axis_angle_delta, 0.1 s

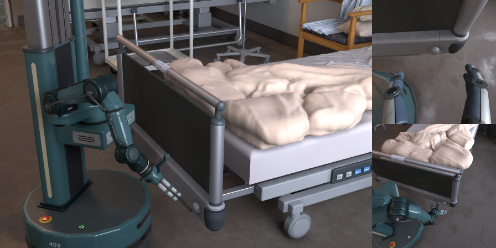R 415 -130 445, 47 47 -75, 71 -71 0, 106, tips 0 -63 122, 10 62 123, -10 62 123. Camera 975 -1602 1391, -29 87 -41, 95 32 0

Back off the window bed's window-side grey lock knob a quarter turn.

position: 0.4 0.3 -2.2; rotation: 0.69 -0.73 0.00 6.4; gripper: 8.9; thumb: 0.0 1.2 0.0; index: 0.0 -1.2 0.0; middle: 0.0 -1.2 0.0
